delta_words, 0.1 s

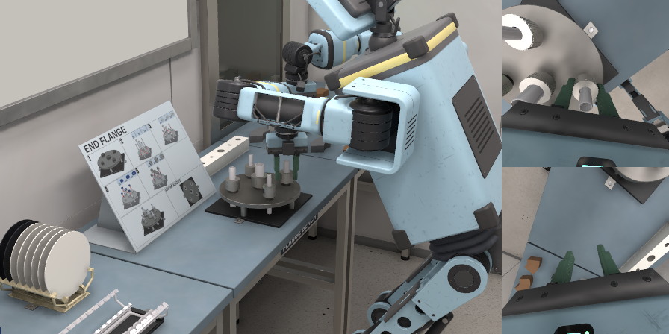R 134 742 2216, 0 100 -1, -95 -1 -31, 44. L 95 829 1993, 0 100 0, 100 0 9, 40. Base. Camera 908, 0 37 93, 100 1 0

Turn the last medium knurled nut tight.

R right 0 L right 0 cw 1 open 10 B500500500
